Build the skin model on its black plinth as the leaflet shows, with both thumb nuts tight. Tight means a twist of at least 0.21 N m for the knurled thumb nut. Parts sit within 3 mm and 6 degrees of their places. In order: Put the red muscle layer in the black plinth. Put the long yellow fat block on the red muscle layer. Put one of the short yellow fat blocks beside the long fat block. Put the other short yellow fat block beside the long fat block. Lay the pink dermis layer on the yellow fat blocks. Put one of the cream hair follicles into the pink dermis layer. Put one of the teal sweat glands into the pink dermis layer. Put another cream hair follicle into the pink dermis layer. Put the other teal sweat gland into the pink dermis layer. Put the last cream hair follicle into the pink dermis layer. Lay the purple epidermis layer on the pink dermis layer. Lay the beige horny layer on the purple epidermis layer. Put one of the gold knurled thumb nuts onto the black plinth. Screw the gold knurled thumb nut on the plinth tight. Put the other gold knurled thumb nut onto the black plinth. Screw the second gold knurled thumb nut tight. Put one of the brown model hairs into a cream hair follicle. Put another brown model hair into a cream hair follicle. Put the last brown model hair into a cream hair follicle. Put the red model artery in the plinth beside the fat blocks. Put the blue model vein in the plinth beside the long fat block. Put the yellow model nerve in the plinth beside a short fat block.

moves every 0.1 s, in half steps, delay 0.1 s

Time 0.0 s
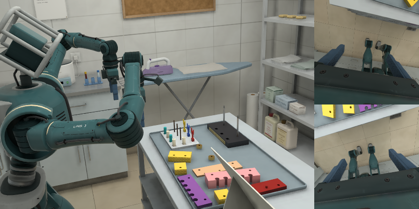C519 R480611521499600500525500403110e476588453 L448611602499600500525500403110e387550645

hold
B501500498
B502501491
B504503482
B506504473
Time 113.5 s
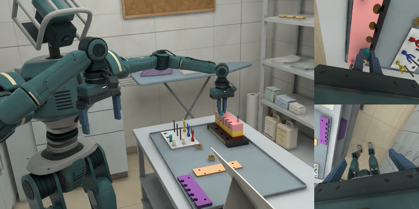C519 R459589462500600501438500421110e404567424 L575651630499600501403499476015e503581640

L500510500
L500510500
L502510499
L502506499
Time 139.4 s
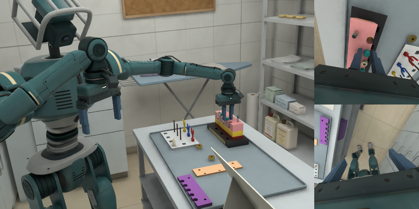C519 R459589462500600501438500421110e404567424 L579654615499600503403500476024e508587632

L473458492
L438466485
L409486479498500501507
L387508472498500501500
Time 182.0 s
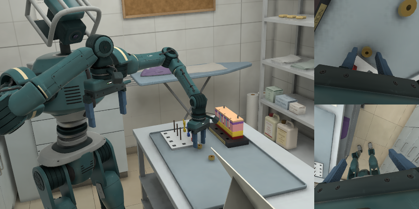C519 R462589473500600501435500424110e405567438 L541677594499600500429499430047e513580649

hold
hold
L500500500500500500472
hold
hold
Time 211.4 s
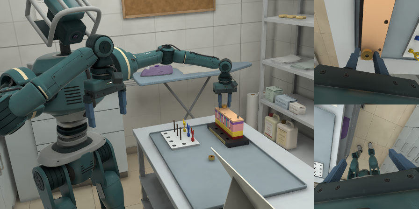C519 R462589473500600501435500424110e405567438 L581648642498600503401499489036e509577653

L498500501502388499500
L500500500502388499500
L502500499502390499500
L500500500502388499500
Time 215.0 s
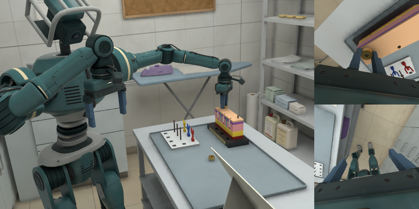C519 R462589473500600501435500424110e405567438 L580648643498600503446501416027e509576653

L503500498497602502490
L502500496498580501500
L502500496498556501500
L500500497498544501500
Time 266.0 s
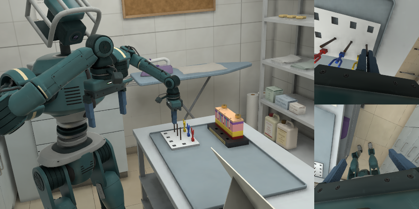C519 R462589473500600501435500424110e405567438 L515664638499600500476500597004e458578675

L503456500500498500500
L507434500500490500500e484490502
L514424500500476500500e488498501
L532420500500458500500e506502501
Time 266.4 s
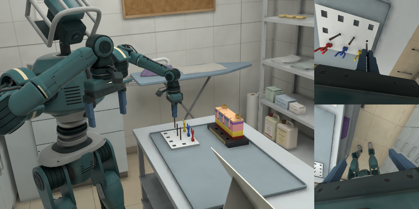C519 R462589473500600501435500424110e405567438 L517653638500600500470500595004e455576675

L544424500500444500500
L549444500498434501500
L546464499498428501500e540504498
L546478499500426500500e544504496
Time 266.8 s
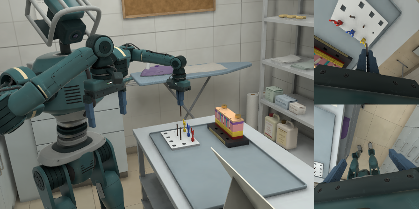C519 R462589473500600501435500424110e404566437 L526639638500600499432500573004e459576675

L549484500500426500500e544502496
L549486500500426500500e544500493
L549488500500426500500e541504493
L549486500502426499500e541500493
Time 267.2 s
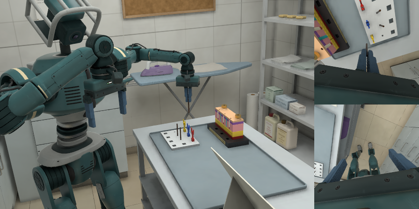C519 R462589473500600501435500424110e405567438 L535636638500600499405500533004e469577674

L548486502502424499500e542500490
L547486501500424500500e539502489
L549486500500426500500e541500488
L549486500500426500500e544496486
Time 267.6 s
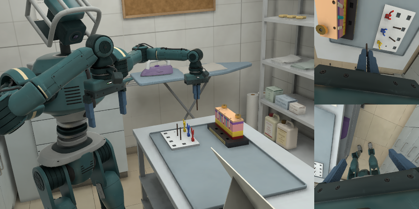C519 R462589473500600501435500424110e405567438 L547632638500600500405500470004e478577671

L549486500500426500500e540502484
L547486501502426499500
L547486501502426499500
L547486501500426500500
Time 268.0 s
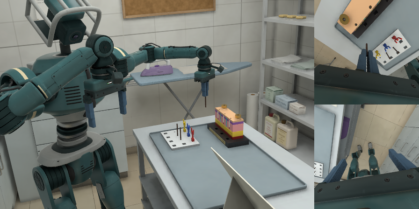C519 R462589473500600501435500424110e405567438 L557629638500600501435501424004e487577668

L549486500500424500500
L547488501500426500500
L547488501500428500500
L546494499500430500500
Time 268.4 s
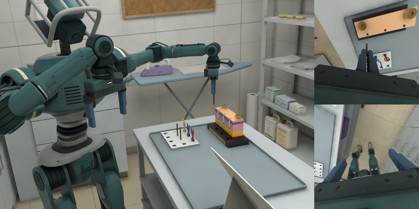C519 R462589473500600501435500424110e405567438 L568626638500600501486501401004e496576663

L543502499502436499500
L532518500502462499500
L518530502500486500500
L507524503
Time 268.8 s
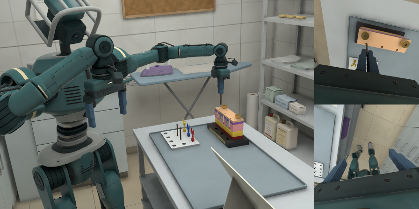C519 R462589473500600501435500424110e405567438 L575628638499600502522502402004e504576658

hold
hold
hold
L493502497
L487504495
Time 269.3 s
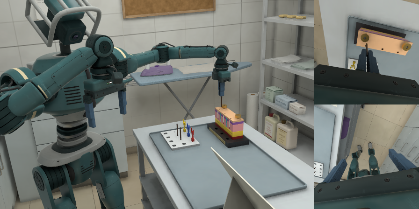C519 R462589473500600501435500424110e405567438 L576631638499600501523501403004e504576657

L485506496
L489508498
L494510499
L499510498
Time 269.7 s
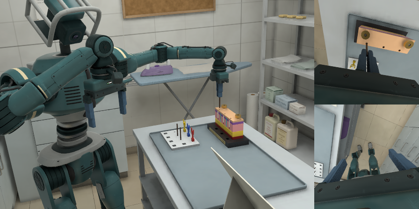C519 R462589473500600501435500424110e405567438 L574632638499600501523501403004e502576659

hold
L500502500500498500500
hold
L500500500500500500500
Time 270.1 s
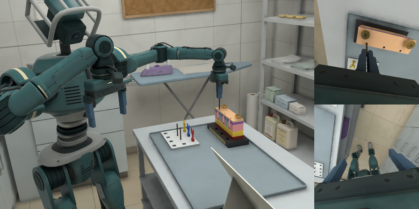C519 R462589473500600501435500424110e405567438 L573633638499600501524501403004e502576659

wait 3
L501502502
L501504502
L500506500
L500508500
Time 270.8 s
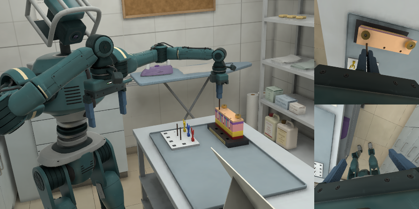C519 R462589473500600501435500424110e405567438 L573634638499600501524501403004e502576659

L500510500
L500510500
L500510500
L500510500
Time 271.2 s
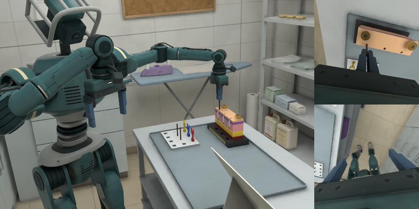C519 R462589473500600501435500424110e405567438 L573636638499600501524501403004e502576659

L500510500
L500510500
L500510500
L500510500
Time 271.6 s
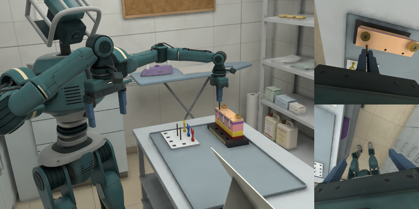C519 R462589473500600501435500424110e405567438 L573638638499600501524501403004e502576659

L500512500
L500512500
L500510500
L500510500
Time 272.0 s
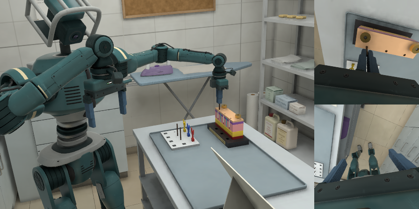C519 R462589473500600501435500424110e405567438 L573640638499600501524501403004e503576659

L500510500
L500510500
L500510500
L500510500
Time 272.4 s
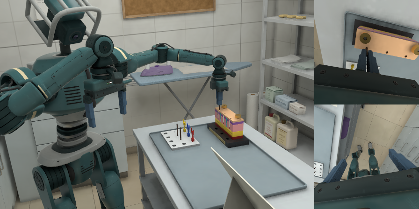C519 R462589473500600501435500424110e405567438 L573642638499600501524501403004e503576658

L500506500
hold
hold
L500502500500500500514
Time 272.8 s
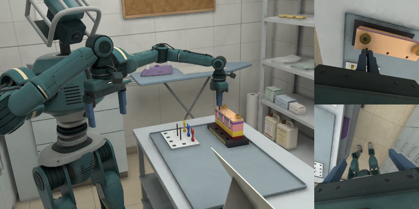C519 R462589473500600501435500424110e405567438 L573644638499600501524501403004e503576658

hold
hold
L500500500
L500488500
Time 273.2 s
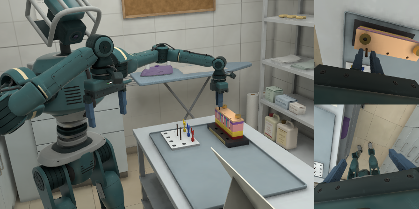C519 R462589473500600501435500424110e405567438 L573644638499600501524501403018e503576658

L500466500
L492452499500506500500
L477452495500518500500e480502517
L453472489500536500503e465504527
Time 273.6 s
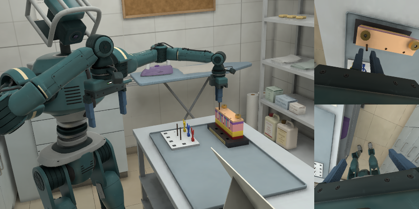C519 R462589473500600501435500424110e405567438 L572637637499600501520501402018e502576659

L431506485500558500500e448502534
L417532483498570501500e442500536
L410540481498574501500e440500533
L409542479500576500500e439498528
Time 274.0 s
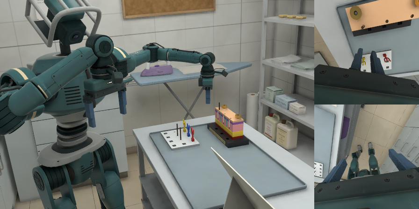C519 R462589473500600501435500424110e405567438 L557638634500600501476501403021e491576666

L407544480500576500500
L408544482498574501500
L407544480500576503500
L413542481500572503500e455492512
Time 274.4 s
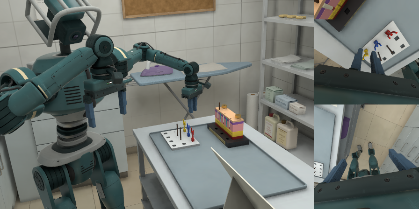C519 R462589473500600501435500424110e405567438 L539647630501600501432501426021e478575671

L421538482498566501500e460496509
L436528486498552501500
L456520490500536500500
L474512494500522500500
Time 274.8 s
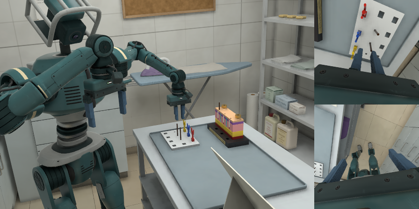C519 R462589473500600501435500424110e405567438 L522654626500600500406500466021e470573673

L490504497
hold
hold
L500518503
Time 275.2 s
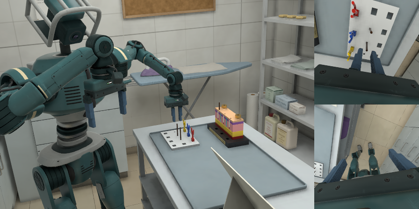C519 R462589473500600501435500424110e405567438 L518656626500600500403500476021e468572673

L498534504501498502500
L498540501
L500534500e513512498
L500518500e503510500
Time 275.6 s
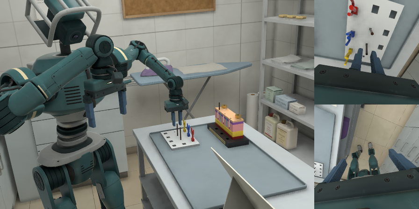C519 R462589473500600501435500424110e405567438 L518663626499600500403499475021e472572673

Le498504501
L498500501
L500502500500500500479
hold
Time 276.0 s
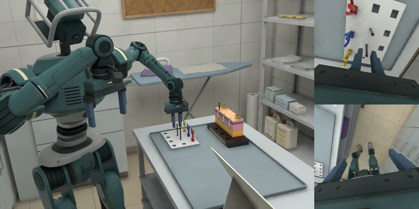C519 R462589473500600501435500424110e405567438 L518664626499600500403499475021e472573673

L500500500
hold
hold
hold
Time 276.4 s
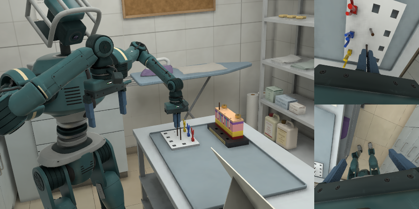C519 R462589473500600501435500424110e405567438 L518664626499600500403499475004e472573673

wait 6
L500476500
L503450500500498500500
L510430500500486500500
L519422499500472500500e481502504
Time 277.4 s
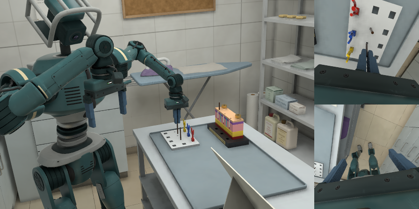C519 R462589473500600501435500424110e405567438 L519657626499600500404499473004e470572673

L535418497500454500500
L547426496498438501500
L551448496498428501500
L552468497500422500500e535506494
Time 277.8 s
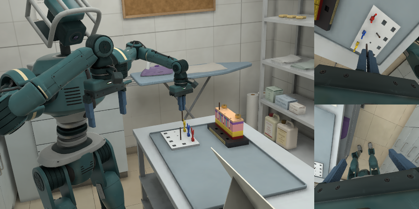C519 R462589473500600501435500424110e405567438 L527641626499600500421499439004e469573673

L550480498500422500500e542512490
L552486497500422500500e537508491
L552488497500422500500e541504488
L552486497500422500500e540504487
